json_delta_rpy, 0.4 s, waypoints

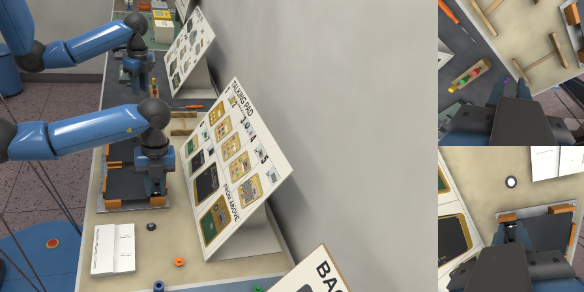R 470 -179 47, 2 -2 -100, -100 1 -2, 24. L 448 265 106, 3 1 -100, -72 -70 -3, 28. Base. Camera 420 -825 667, 24 77 -58, 97 -22 12

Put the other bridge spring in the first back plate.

{"right": {"position": {"x": 0.9, "y": 0.6, "z": -3.3}, "rotation": {"roll": 1.2, "pitch": 1.0, "yaw": 0.0}, "grip": 0.00}, "left": {"position": {"x": 0.0, "y": -0.1, "z": 0.0}}, "base": {"forward": 0.0, "left": -0.1, "turn_left": 0.0}}
